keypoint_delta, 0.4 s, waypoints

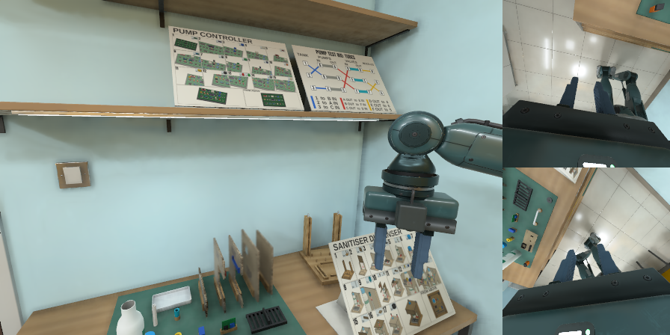R 236 215 319, 0 100 0, 91 0 -41, 40. L -424 279 50, 0 100 0, 94 0 34, 31. Base. Head -20 10. Camera 612, 0 18 98, 100 0 0

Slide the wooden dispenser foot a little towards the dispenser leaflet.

R500500500 L499501500502499500502500500 B501450590
